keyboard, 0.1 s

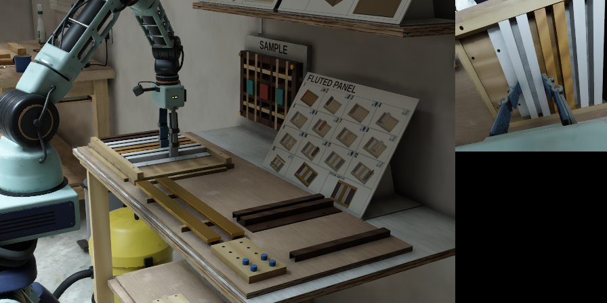R -166 502 1706, -1 100 0, -49 0 87, 53. Base. Camera 1418, 0 29 96, 100 0 0

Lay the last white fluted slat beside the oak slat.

> f1 x13
